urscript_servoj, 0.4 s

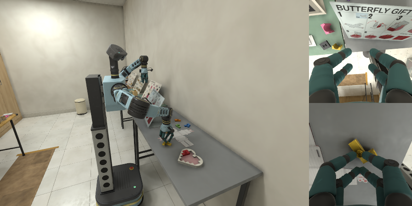R joints 97 80 -122 123 -103 68 35, 365 -321 35, 1 1 -100, -98 -18 -1, 9, tips 19 -15 130, 19 10 130, -19 4 130, -19 -7 130. L joints 118 69 -80 119 -61 116 -33, 343 270 363, 0 0 -100, 0 -100 0, 34, tips 19 25 131, 19 -25 131, -19 -25 131, -19 25 131. Torso joints 710. Base. Camera 41 -1141 615, 26 91 -32, 96 -28 0
servoj([1.7016, 1.3928, -2.1309, 2.1439, -1.7979, 1.1875, 0.6028]) # right
rq_move(234) # right
set_thumb([0.019, -0.015, 0.130]) # right
set_index([0.019, 0.010, 0.130]) # right
set_middle([-0.019, 0.004, 0.130]) # right
set_ring([-0.019, -0.007, 0.130]) # right
servoj([2.0629, 1.2127, -1.3952, 2.0833, -1.0694, 2.0160, -0.5680]) # left
rq_move(177) # left
set_thumb([0.019, 0.025, 0.131]) # left
set_index([0.019, -0.025, 0.131]) # left
set_middle([-0.019, -0.025, 0.131]) # left
set_ring([-0.019, 0.025, 0.131]) # left
set_torso([0.710])
set_base([0.000, 0.000, 0.0000])

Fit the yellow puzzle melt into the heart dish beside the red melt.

servoj([1.7436, 1.4170, -2.0324, 2.0209, -1.6813, 1.2889, 0.9973]) # right
rq_move(255) # right
set_thumb([0.019, -0.002, 0.125]) # right
set_index([0.019, -0.009, 0.121]) # right
set_middle([-0.019, -0.015, 0.119]) # right
set_ring([-0.019, 0.012, 0.120]) # right
servoj([2.0626, 1.2119, -1.3955, 2.0826, -1.0699, 2.0158, -0.5681]) # left
